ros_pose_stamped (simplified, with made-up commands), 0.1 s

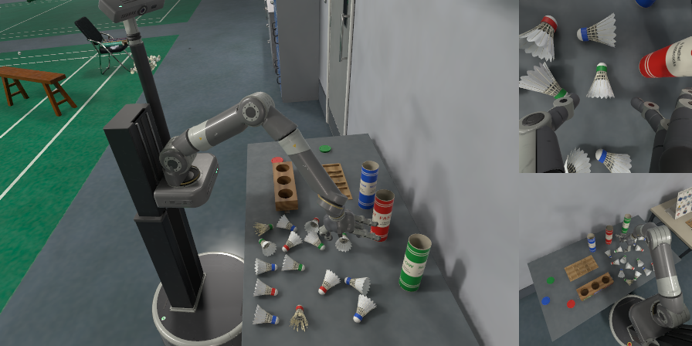R 697 -87 90, 21 30 -93, 98 -2 21, 91, tips 0 -58 176, 30 123 158, 0 56 178, -30 124 157. Base. Camera 580 -1069 1133, -16 79 -59, 99 12 -9
pose: {position: {x: 0.6966, y: -0.0873, z: 0.0897}, orientation: {x: -0.692, y: -0.698, z: -0.183, w: 0.033}}
gripper: {position: 0.0909}
thumb: {thumb_x: 0.0000, thumb_y: -0.0581, thumb_z: 0.1760}
index: {index_x: 0.0303, index_y: 0.1234, index_z: 0.1582}
middle: {middle_x: 0.0000, middle_y: 0.0561, middle_z: 0.1780}
ring: {ring_x: -0.0303, ring_y: 0.1243, ring_z: 0.1569}
base: {forward: 0.0000, left: 0.0000, turn_left: 0.000}

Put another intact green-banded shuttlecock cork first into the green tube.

pose: {position: {x: 0.6968, y: -0.0876, z: 0.0888}, orientation: {x: -0.692, y: -0.698, z: -0.184, w: 0.032}}
gripper: {position: 0.0913}
thumb: {thumb_x: 0.0000, thumb_y: -0.0585, thumb_z: 0.1760}
index: {index_x: 0.0303, index_y: 0.1259, index_z: 0.1564}
middle: {middle_x: 0.0000, middle_y: 0.0564, middle_z: 0.1780}
base: {forward: 0.0002, left: 0.0000, turn_left: 0.000}
